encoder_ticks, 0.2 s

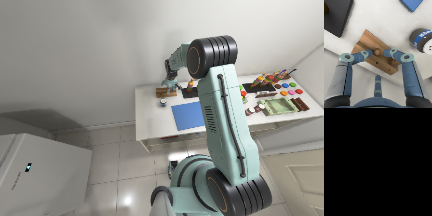R joints -15 49 83 -4 39 -87, 575 155 58, 7 0 -100, -26 97 -2, 70, tips 0 -24 147, 20 12 147, -71 41 147. Torso joints 317. Base. Camera 35 210 731, 49 0 -87, 1 -100 0
1873,2609,2997,2004,2496,1059,70,0,-24,147,20,12,147,-71,41,147,317,0,0,2048

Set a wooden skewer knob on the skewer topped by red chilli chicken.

1875,2619,2974,2011,2521,1149,70,0,-23,146,20,12,147,-71,41,146,317,0,0,2048
